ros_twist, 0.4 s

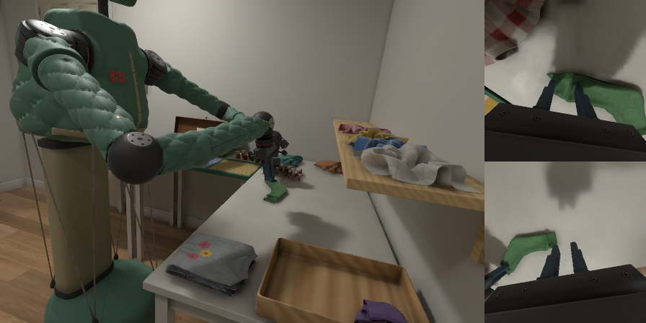R 745 101 913, 19 12 -97, -11 -98 -14, 22. L 693 420 799, 4 -5 -100, 62 -78 7, 37. Base. Camera 931 -849 1213, -29 92 -25, 94 32 8

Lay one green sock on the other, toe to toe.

right_twist: {linear: {x: 0.000, y: 0.000, z: 0.000}, angular: {x: 0.00, y: 0.00, z: 0.00}}
right_gripper: {position: 0.022}
left_twist: {linear: {x: 0.001, y: 0.000, z: -0.005}, angular: {x: 0.00, y: 0.00, z: 0.00}}
left_gripper: {position: 0.037}
cmd_vel: {linear: {x: 0.000, y: 0.000}, angular: {z: 0.000}}
